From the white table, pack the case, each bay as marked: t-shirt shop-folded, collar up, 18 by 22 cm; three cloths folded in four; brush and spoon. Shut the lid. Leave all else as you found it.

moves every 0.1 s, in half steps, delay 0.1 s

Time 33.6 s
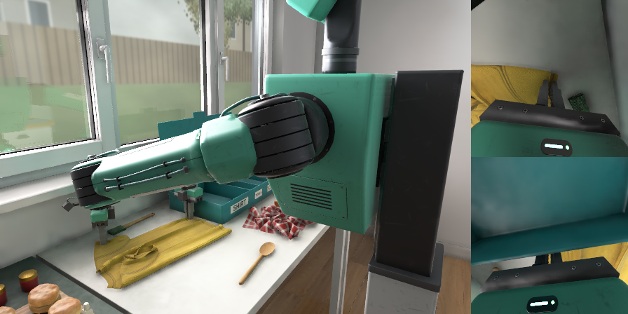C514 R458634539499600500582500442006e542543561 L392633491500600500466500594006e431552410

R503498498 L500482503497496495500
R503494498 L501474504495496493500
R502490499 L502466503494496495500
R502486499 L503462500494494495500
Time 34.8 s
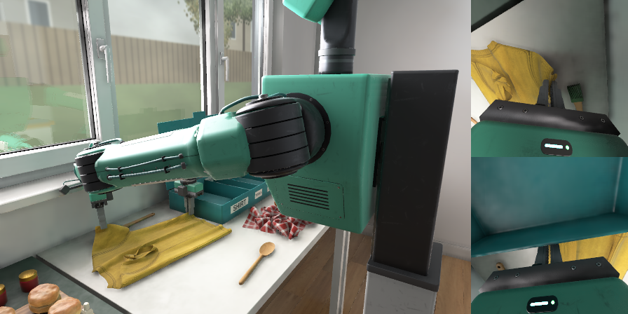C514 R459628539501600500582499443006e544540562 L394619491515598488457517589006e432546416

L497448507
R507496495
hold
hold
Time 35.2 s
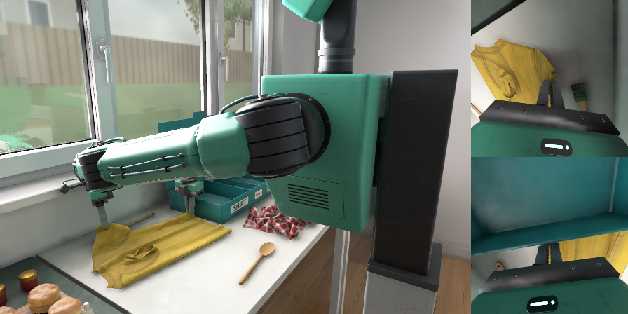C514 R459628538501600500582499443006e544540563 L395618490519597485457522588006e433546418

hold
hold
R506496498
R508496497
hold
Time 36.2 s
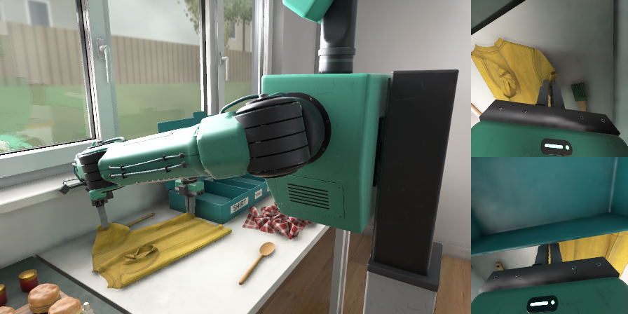C514 R460628538501600500582499443006e545540563 L395618490518597486457520588006e433546418

L505508494514498520500
L514510488517500520500
L517510483515500519500
L514508488509500513500
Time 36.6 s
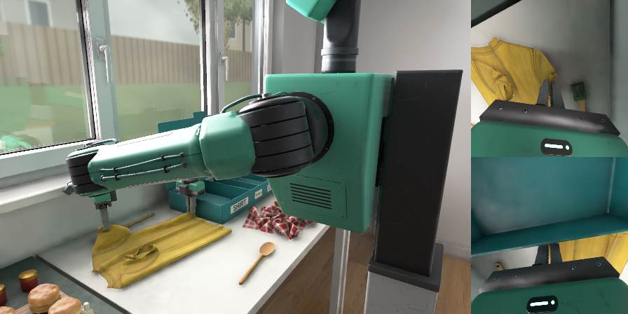C514 R460628538500600500582500443006e544540563 L397619488507600494454508589006e428546406

hold
L503498500
hold
hold
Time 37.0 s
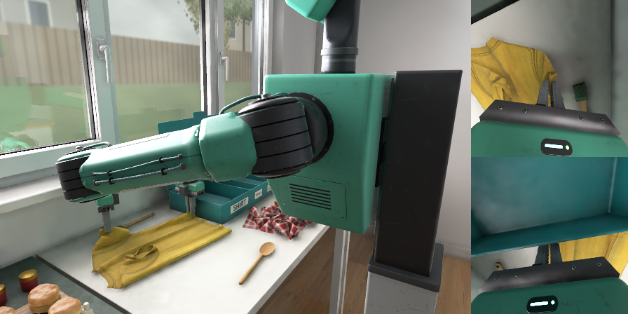C514 R460628538500600500582500443006e544540562 L398620488504600496455506589006e427547404

hold
hold
L500496497
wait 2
L503496498
hold
L502496499503498500500
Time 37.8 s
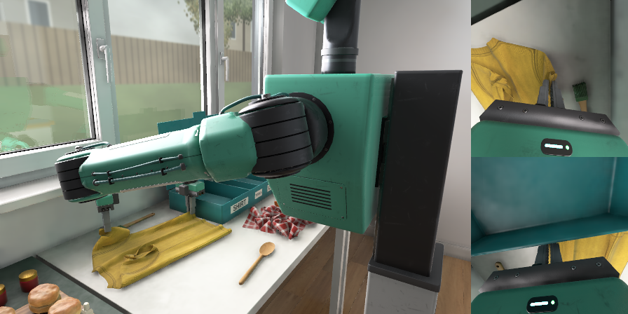C514 R460628538500600500582500443006e544540562 L398620488504600496455506589006e427547404

R502496499 L502496499505498504500
L502494499507496510500
R500496500 L501492502509494513500
R500494500 L500490503513494515500
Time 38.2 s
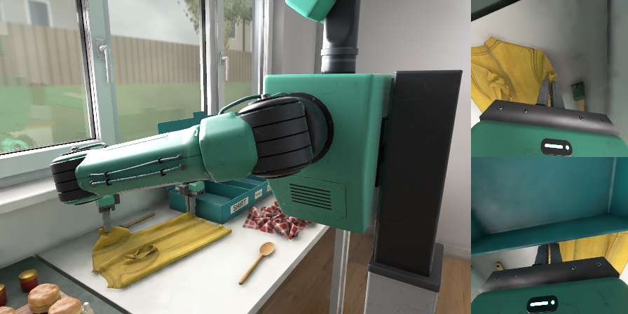C514 R460628538500600500582500443006e544540562 L398619488498600501452498587006e426546400

R500494500 L500488503514494517500
R499494498 L498484504515492519500
R498496501 L493480507517492517500
R498496501 L490478510515492519500e494488485
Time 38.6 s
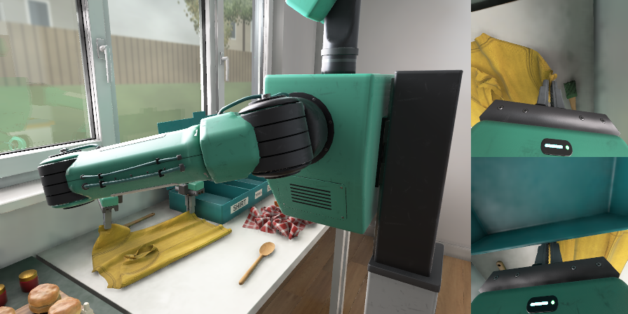C514 R459627538500600500582500443006e544540562 L396616489484598512448482584005e424546393

R500496500 L490478510514492517500
L491480509512494514500
R502496499 L492484506509496509500
L495488506505498507500
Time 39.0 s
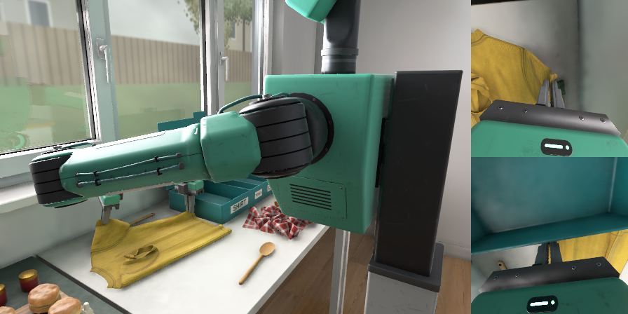C514 R459627539500600500582500443006e544540562 L394612491474595519447469579005e423544390

hold
hold
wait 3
R500498500 L502498499
R498498501
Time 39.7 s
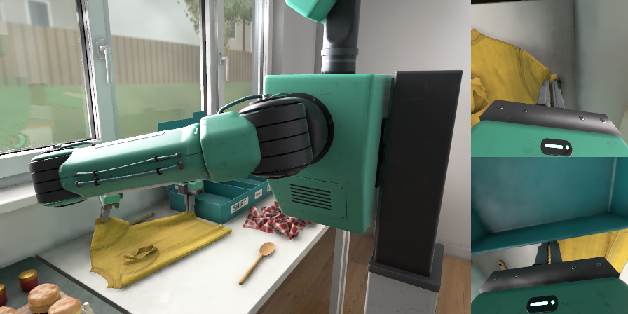C514 R459627539500600500582500443006e544540562 L394612492472594520447468579005e423543390

hold
hold
hold
R505496497502502503500 L508494494503496500500
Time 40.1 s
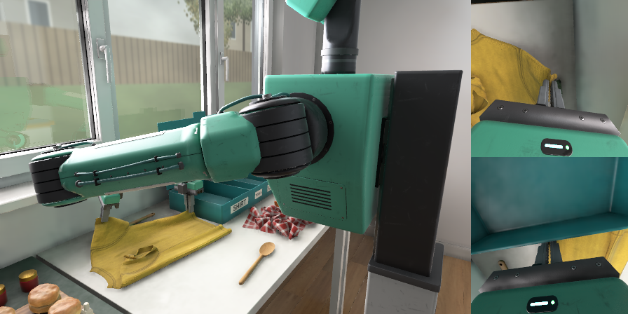C514 R459627539500600500582500443006e544540562 L393612492472594520447468579005e423543390

R508494494503502505500 L514488488504494502500
R510494493503502505500 L517486483504492502500
R511494495503502505500 L521486481506490501500
R513494494506502505500 L524488478506490501500
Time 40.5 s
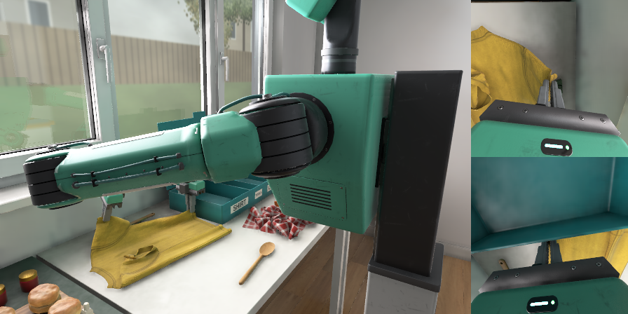C514 R460626538497600502581504442006e545539563 L396610489470593521444465575005e422543387

R513496491506502505500 L526490474506488501500
R514496488505502507500e505492504 L533492470507486500500
R516496489506504508500 L538494464508484501500
R516496489509504509500 L543496460508482501500
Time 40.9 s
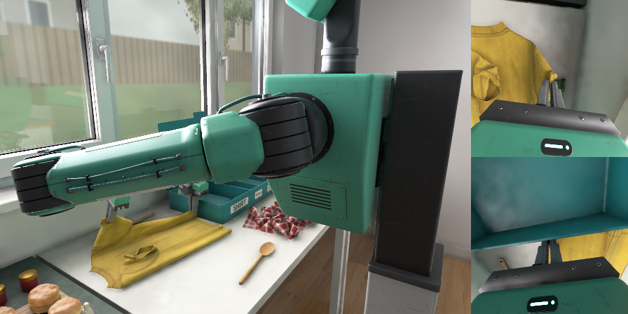C514 R463625536493600506580510441006e548538565 L402608484468592523437461567005e422543380

R518500487509504509500 L546498458508480501500
R520502486509504509500 L548504457509478503500
R520504486509504509500 L550514456509478506500e504516471
R520504486507504510500 L547522455509478506500e506520474
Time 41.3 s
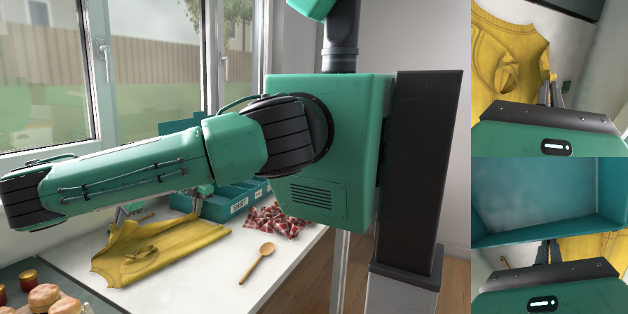C514 R467626533485598514577520439006e552537566 L413610473460589523428454552005e422547369

R518506487507506510500 L546528458509478506500e508526477
R516506489507504510500 L543532460507480507500
R515508490506504508500 L541534461506480508500
R511506492506504508500 L534532469505482507500
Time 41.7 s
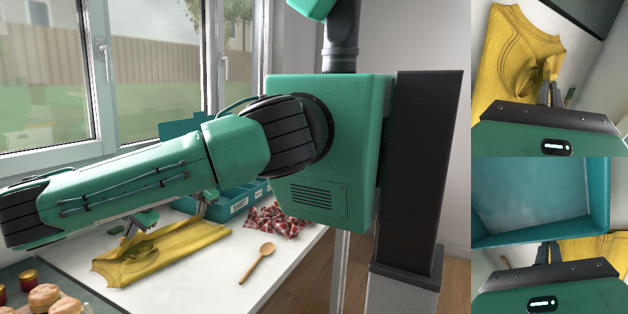C514 R470627531479596519573528438005e554538567 L422616466453585522424448539005e424551365

R509506491505504507500 L530530474505484507500
R507506493503504505500 L524528478502488506500
R507506495 L519526482501490504500
R507506495501502502500 L515522487501492502500
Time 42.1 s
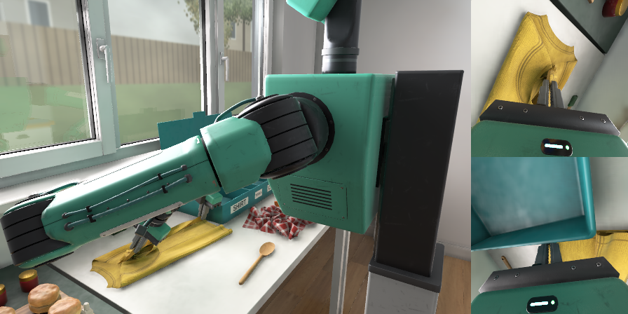C514 R471629529476594522570533437005e555541567 L428623460446582519423443528005e427559364

R505504497501502502500 L513520491503494500500
R505502497 L509516491501494502500
R503502498501500502500 L507514493
L505506497500498500500
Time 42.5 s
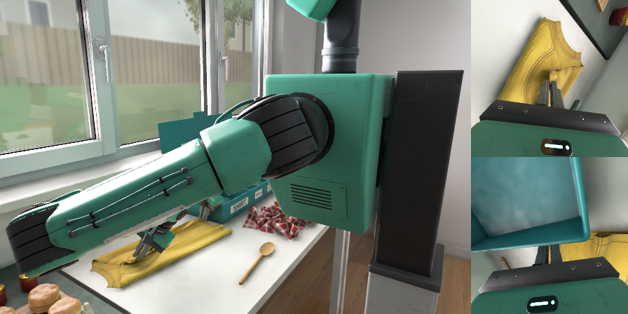C514 R472630529475594523569534436005e555542567 L430627458445582517422442524005e428562364

hold
hold
R505500497500502500509 L502498499500500500511
R507500495500502500521 L502498499500500500523
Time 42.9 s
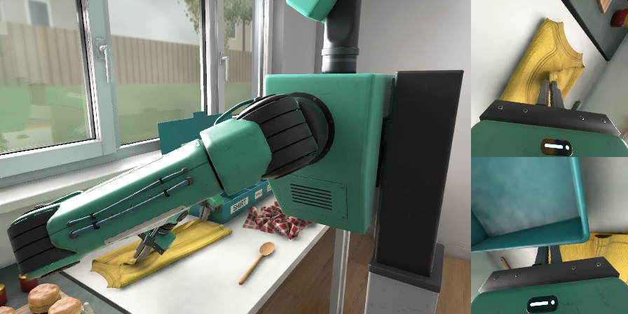C514 R472631529475594523569534436013e555542567 L430628458445582517422443524015e428562364

R508498494
R509498491500500500504
R512498489 L504496499
R514496485e498494501 L506492498
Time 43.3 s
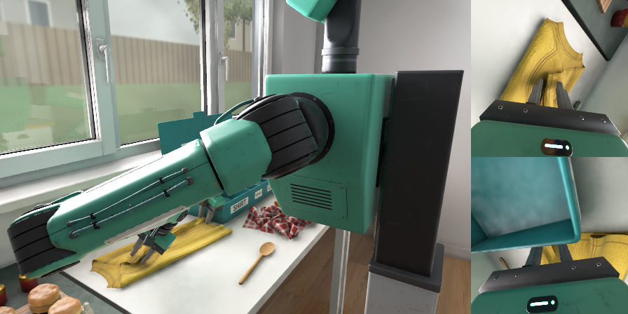C514 R474631527475594523568534436031e556542567 L430628458445582517422443524028e428562364

R517494483 L509482496
R519490482 L513474494
R520484483 L517464496e492484503
R519476482 L518456495
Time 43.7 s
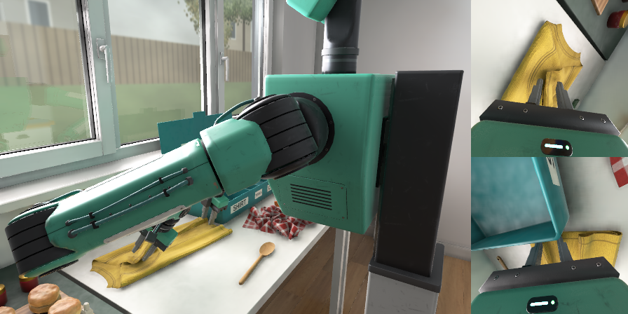C514 R478629524475594523568534436031e556541568 L432623457445582517422443524028e427560364

R517466483 L521448492
R515458487500498500500 L521446492500498500503
R510458493498494497500 L518458487501496494500
R508462497497490492500 L516470481499494488500
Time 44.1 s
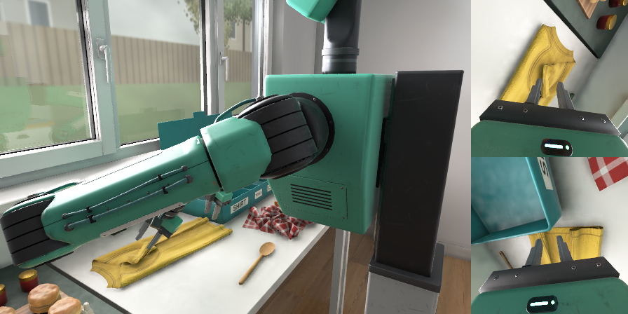C514 R481621521475594522570533437031e558537569 L437612456446583517420444523031e426557363

R505458497496486491500 L516474477499490484500
R506454498495484489503 L519472475499490481500
R507448500495482489500e503456505 L521468471500488478500
R507446500495480486500e503460505 L523464470498488477504
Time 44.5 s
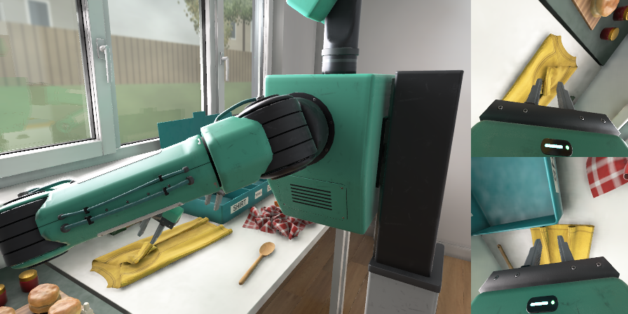C514 R482611521481597517579525445034e559530570 L440606450457590512412456517031e426554359

R507448500495480486500e501468502 L521466471498488477500
R507454500495484489500e504472502 L519470472498488480500
R504456499496486491500e501474502 L517472476499490481500
R506464498496488491503e498480501 L517476479499492484500
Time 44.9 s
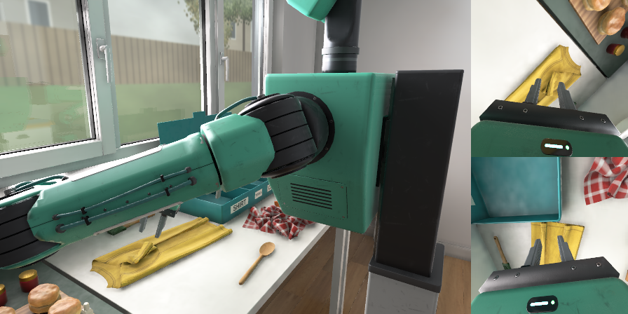C514 R483601521487599511588516455034e561523571 L444600444471595508405471509035e426551354

R504480499498492494500e500486500 L511486488
Re498498501 L505494497500498497500
R502498499
hold
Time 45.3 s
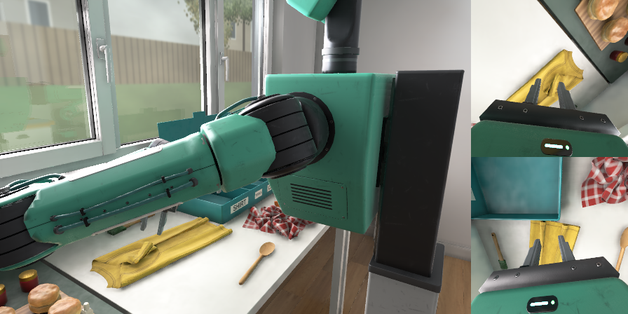C514 R483598521490599510590513458037e561521571 L446598443475597508403475507035e426550352

hold
hold
B500499504
B502497514
B504494528
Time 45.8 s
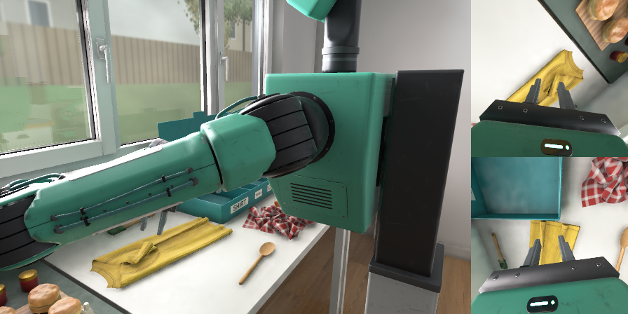C514 R482598521490599510590513459037e558521572 L446598442475597508403475506035e427550350

B507491542
B509488554
B510486564
B510484570
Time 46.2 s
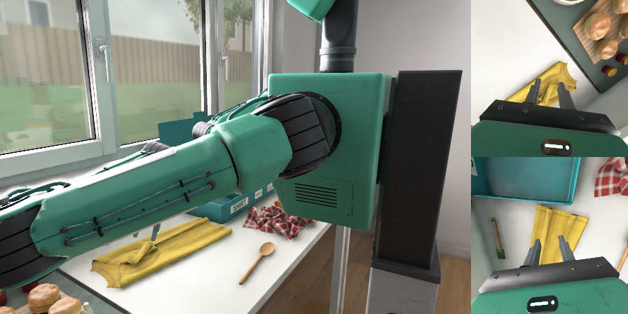C514 R468598513488599508595513472037e533521574 L443598430474597504404475493035e438550335

B511484572
B511484572
B510486567
B509487559
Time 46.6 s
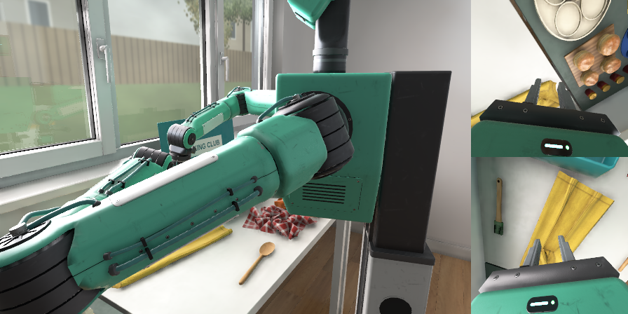C514 R449598497487599506599513493037e500521571 L442598411474597498407475472035e458550317

B508489549
B506492537
B503495523
L502498500
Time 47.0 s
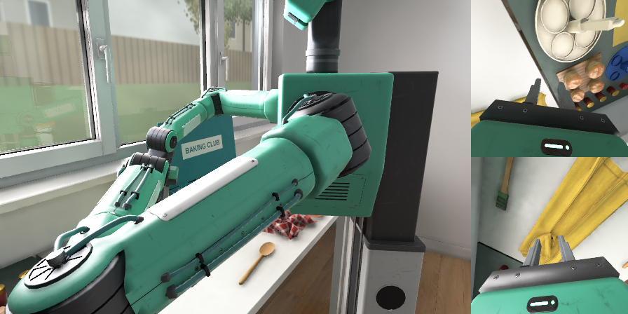C514 R439598486486599504599513505037e484521567 L443598399475597495412475461035e469550310

hold
hold
hold
hold
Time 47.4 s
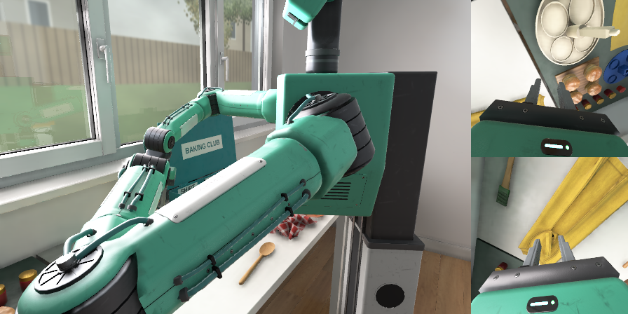C514 R439598485486599504599514507037e482521566 L444598398475597495412475459035e470550309

E488500
E463500
E435500
E420500
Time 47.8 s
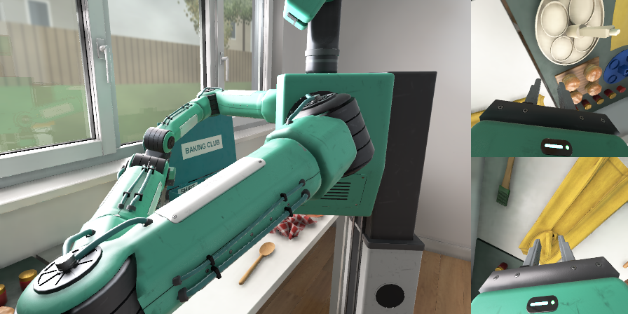C514 R439598485486599504599513507037e482521566 L444598398475597495412475459035e470550309

E427500
E452500
hold
hold
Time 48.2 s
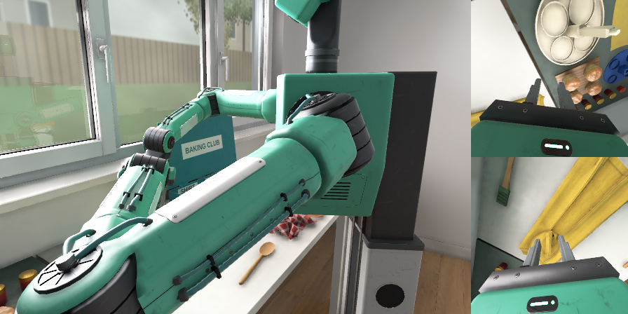C514 R439598485486599504599513507037e482521566 L444598398475597495412475459035e470550309

hold
hold
hold
hold
R505498509500496500500 L508498514502498499500
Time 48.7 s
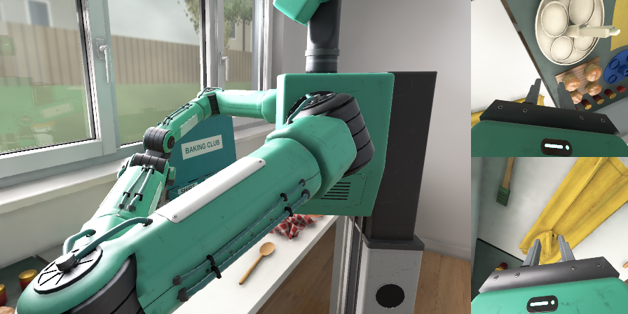C514 R439598485486599504599513507037e482521566 L444598398475597495412475459035e470550309

R507498517501494497500 L515498528
R508498523501494497500 L518498538501498497500
R508500523501492497500 L519500540503496496500
R509500525501490497500 L520500542504496498500
